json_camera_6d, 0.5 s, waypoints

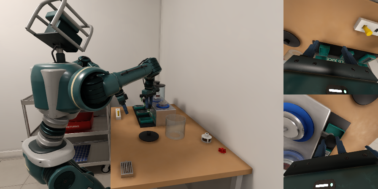R 52 79 1173, 0 97 25, -64 19 -74, 31. L -112 113 1170, 33 90 29, -18 -24 95, 76. Base. Camera 504, 0 -97 -25
{"right": {"position": [0.052, 0.079, 1.173], "rotation": [0.764, 0.166, -0.623, -0.645, 0.189, -0.740], "gripper": 0.031}, "left": {"position": [-0.112, 0.113, 1.170], "rotation": [-0.926, 0.369, -0.081, -0.181, -0.243, 0.953], "gripper": 0.076}, "base": [0.000, 0.000, 0.000]}

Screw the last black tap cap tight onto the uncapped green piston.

{"right": {"position": [0.052, 0.080, 1.173], "rotation": [0.216, 0.240, -0.946, -0.976, 0.048, -0.211], "gripper": 0.020}, "left": {"position": [-0.112, 0.114, 1.170], "rotation": [-0.926, 0.369, -0.076, -0.173, -0.238, 0.956], "gripper": 0.076}, "base": [0.000, 0.000, 0.000]}
